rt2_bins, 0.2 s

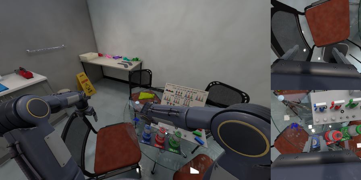R 467 -43 215, 41 -14 -90, -32 -95 0, 22. L 445 422 182, 0 0 -100, 0 -100 0, 110. Base. Camera 60 13 759, 81 11 -57, 13 -99 0

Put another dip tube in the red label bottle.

0 141 98 137 128 125 131 204 128 128 128 128 128 128 0 128 128 128
